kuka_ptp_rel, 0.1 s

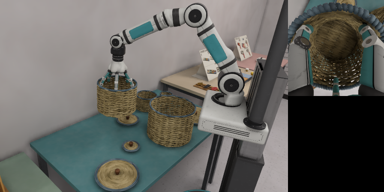R joints -4 30 89 0 61 -144, 647 40 1109, 1 0 -100, -84 54 -1, 158, tips 0 -94 144, 90 -30 144, 56 76 144, -55 76 145, -90 -29 145. Torso joints 770. Base. Camera 133 1133 1621, 28 -86 -43, -94 -33 7

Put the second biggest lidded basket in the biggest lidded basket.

PTP_REL {A1 1.04, A2 -3.44, A3 3.68, A4 -0.16, A5 -0.08, A6 0.22}
